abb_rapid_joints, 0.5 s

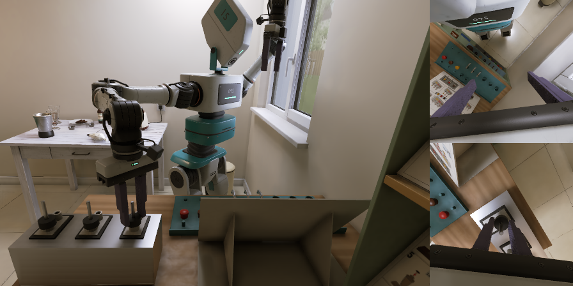R joints 69 100 -71 80 94 -89 163, 297 -667 173, 0 0 -100, -4 -100 0, 35. L joints 144 13 -88 73 -40 115 -107, 320 40 546, 0 0 -100, 0 100 0, 128. Torso joints 393. Base. Camera 720 -933 539, -54 78 -33, 81 59 5
T_ROB_R: MoveAbsJ [69.3,99.7,-71.1,80.1,93.6,-89.2,163.3], vmax, fine, tool0;
T_ROB_R: g_MoveTo 34.5;
T_ROB_L: MoveAbsJ [144.1,12.9,-88.4,73.4,-39.7,114.5,-107.0], vmax, fine, tool0;
T_ROB_L: g_MoveTo 128.0;
Set_torso [392.7];
Set_base [0.0,0.0,0.0];

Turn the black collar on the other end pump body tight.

T_ROB_R: MoveAbsJ [69.0,99.7,-71.1,80.1,93.6,-89.1,156.5], vmax, fine, tool0;
T_ROB_R: g_MoveTo 45.5;
Set_base [-0.2,0.0,0.0];
